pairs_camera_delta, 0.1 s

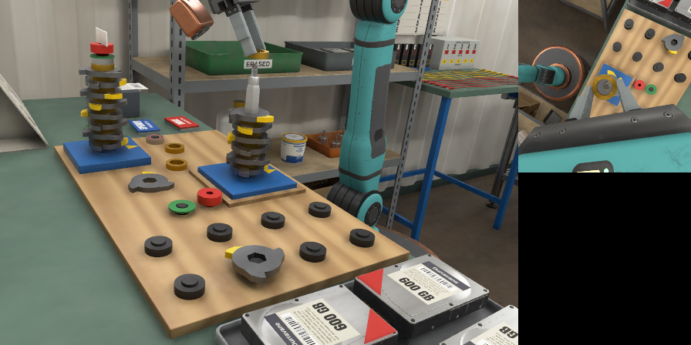R -9 -224 858, 36 91 22, -31 34 -89, 43. Camera 1255, 8 -92 -38

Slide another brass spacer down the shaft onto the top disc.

position x=-3 y=+21 z=+7 grip=-13
